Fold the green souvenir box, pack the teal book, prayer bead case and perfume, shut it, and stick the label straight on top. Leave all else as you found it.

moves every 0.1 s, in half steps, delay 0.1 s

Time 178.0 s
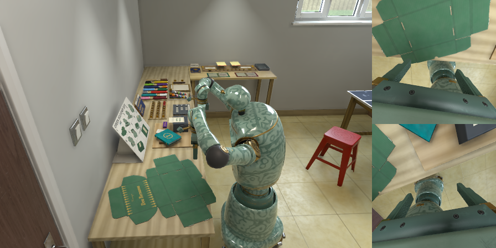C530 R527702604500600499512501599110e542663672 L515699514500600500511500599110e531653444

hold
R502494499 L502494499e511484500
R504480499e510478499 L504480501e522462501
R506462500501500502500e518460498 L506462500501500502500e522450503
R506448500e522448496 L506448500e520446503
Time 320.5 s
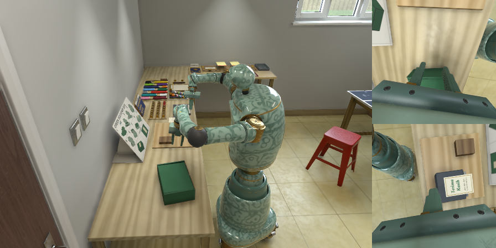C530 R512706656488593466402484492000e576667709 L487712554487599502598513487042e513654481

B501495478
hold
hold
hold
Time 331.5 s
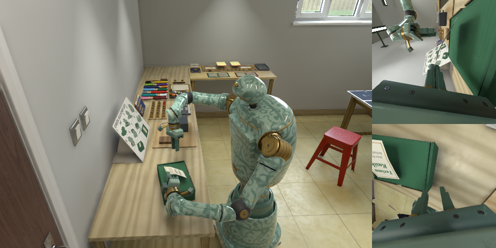C530 R485715541503597476446522581030e504668623 L476710488478500597470595493000e560724439

R484514457503536490500 L501518508500502500500e497510522
R485514459503536490500
R489510468501530491500
R493506479500520494500
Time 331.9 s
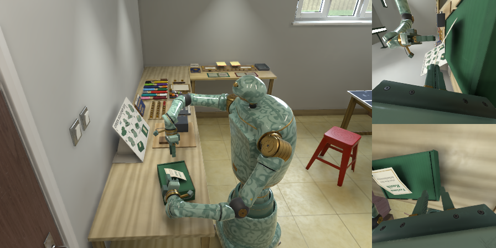C530 R481718532505597477471524593030e500667613 L476714489479500598470595494000e560726444

R498502488499510498500
R501500496
hold
hold
hold
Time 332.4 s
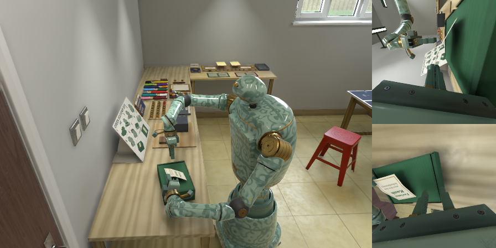C530 R481719530506597476478524594030e499667610 L476714489479500598470595494000e560726444

hold
hold
L503498501
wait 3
R508500487504500501500 L496506499
R515500471507500502500 L492512501
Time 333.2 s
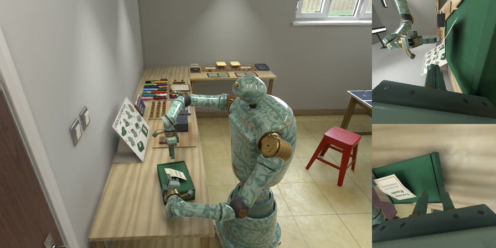C530 R481719529506597477478524594030e499667610 L476714489479500598470595494000e560726444

R522500454510500503500 L494518500
R529500445514500503500 L500522500e499504515
R532498440515500505500 L503522501e500506519
R532500440515500505500 L503520501e500506517
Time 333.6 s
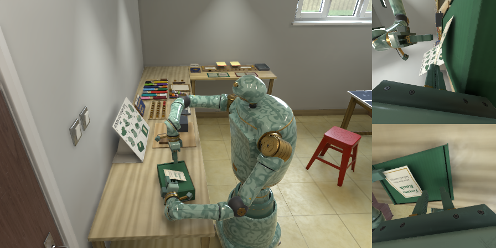C530 R486719519504599485477515596030e497664599 L475718489479500598470595494000e559726445

R530504440514502503500 L501516502e500504511
R528510441514502503500 L500512500
R523524447512500504500 L502508499
R516538456512498504500 L502506499
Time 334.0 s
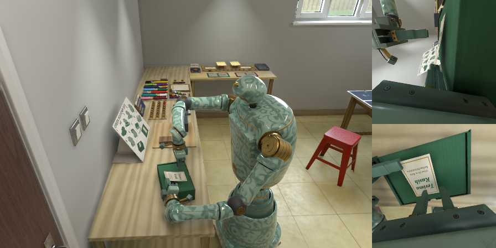C530 R491721508502600494478506597030e497661582 L475721489478500598470595494000e559727448

R508542474
R503536490503500501500
R501530502
R501522502
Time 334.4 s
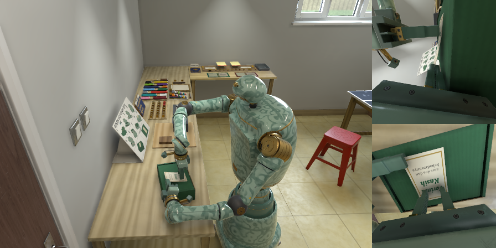C530 R493730502500600501477499597030e499664572 L475722489478500598470595494000e559727448

R501516502
hold
hold
L500498500
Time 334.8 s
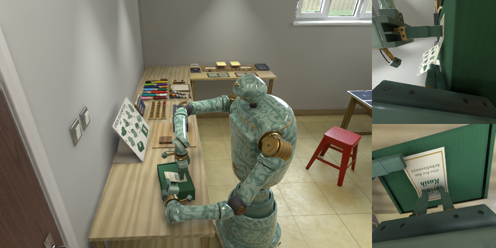C530 R493730502500600499477500597029e499665572 L475722489478500598470595493000e559726448

L500494500500500500514
hold
hold
hold
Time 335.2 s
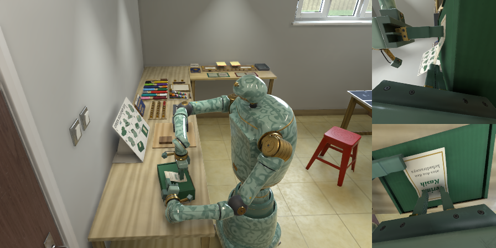C530 R493730502499600499477501597029e499665572 L475721489478500598470595493000e559727448

hold
hold
L499502498
L500500489
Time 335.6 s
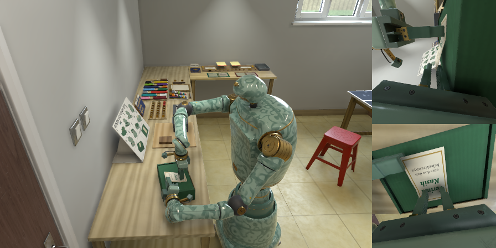C530 R493730502499600499477501597029e499665572 L475721489478500598470595493013e559727448

L503498478
L506496464500500500500
R501510502 L510494456500500500536e505496483
R496492501 L519484436
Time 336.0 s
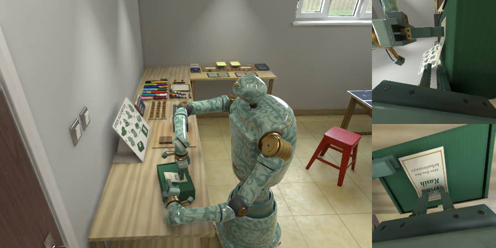C530 R493730501499600499477501597030e499665572 L476720484478500598470595493016e560726446

R487472500 L533480414e521494458
R465470491 L552476407e535500456
R451486488 L559464421
R463508492 L541470455
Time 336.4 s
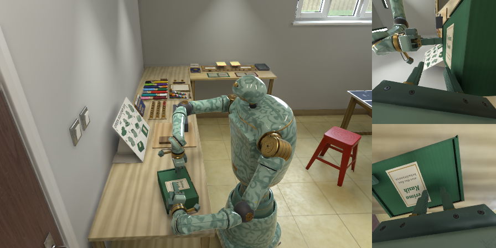C530 R488726500500600500477500597030e499663571 L484714467478500598470595493050e564725438

R482522496 L518488485
R493524498
R498518501
R503510501
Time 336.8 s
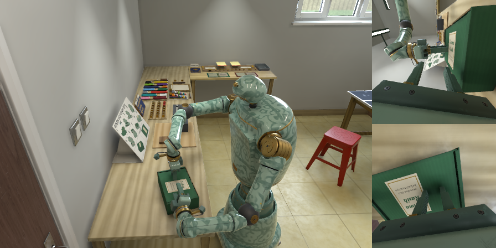C530 R484730499500600500477500597030e500666568 L488712464478500598470595493050e568725434

R501504502
R496488499
R486472497
R468472493
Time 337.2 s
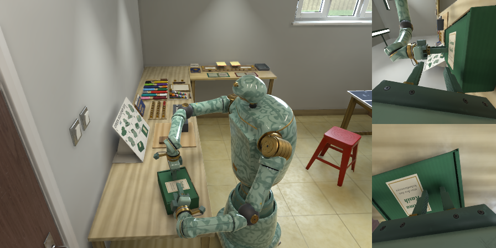C530 R483728499500600500477500597030e500666568 L488712464479500598470595493050e568725434

R452488490
R463510492
R482524496
R496524499
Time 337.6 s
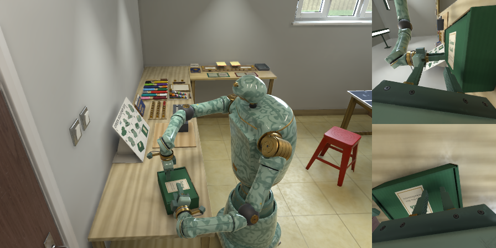C530 R475728497501600501477500597030e501666564 L488712464479500598470595493050e568725434

R498516501
R500508500 L500498500
hold
hold
hold
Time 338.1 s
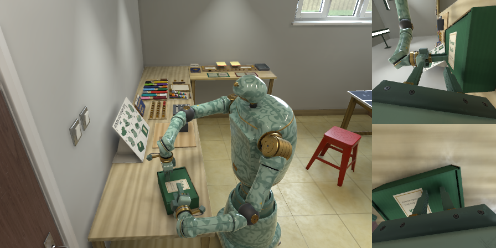C530 R475730497500600500477500597030e502668563 L488712464479500598470595493050e568725434

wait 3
L499502498
hold
L500500500
hold
hold
R502490499500500500500 L519488476
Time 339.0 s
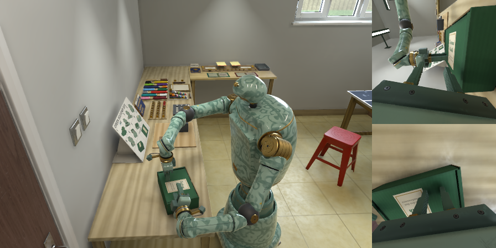C530 R475730497500600500477500597030e502668563 L488712464479500598470595493050e568725434

R502474495500498500500 L539476454
R510470469 L548468445
R518478445501496502500 L546470450
R523492432501494502500 L529482468
